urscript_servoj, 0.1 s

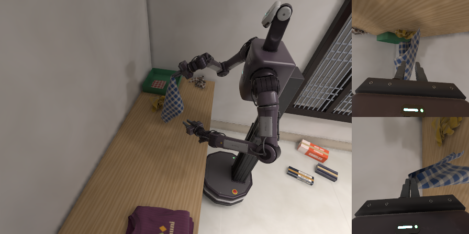R joints 31 21 -36 120 -34 -88 -15, 564 -61 478, 82 -1 -57, -57 1 -82, 3. L joints -20 42 -22 105 -12 12 22, 437 116 233, 68 -69 -26, 71 70 0, 25. Torso joints 939. Base. Camera 357 987 1145, 12 -70 -70, -98 -20 2
servoj([0.5458, 0.3609, -0.6350, 2.0874, -0.5900, -1.5427, -0.2563]) # right
rq_move(249) # right
servoj([-0.3513, 0.7266, -0.3862, 1.8372, -0.2173, 0.2059, 0.3794]) # left
rq_move(196) # left
set_torso([0.939])
set_base([0.000, 0.000, 0.0000])

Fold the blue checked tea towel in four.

servoj([0.5459, 0.3617, -0.6353, 2.0879, -0.5900, -1.5424, -0.2562]) # right
set_base([0.000, 0.000, 0.0002])
